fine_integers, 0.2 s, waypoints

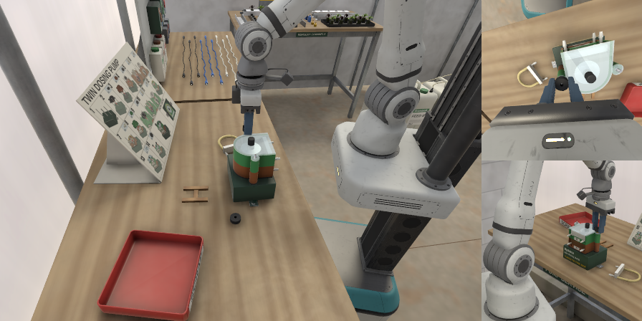R 458 168 160, 0 0 -100, -18 98 0, 25. Base. Camera 388 801 575, 10 -76 -64, -99 -16 3
45812,16785,16048,-2871,31259,-34,2507,0,0,0

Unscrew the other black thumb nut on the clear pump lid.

45824,16832,16021,-2920,31280,-161,1532,13,0,0
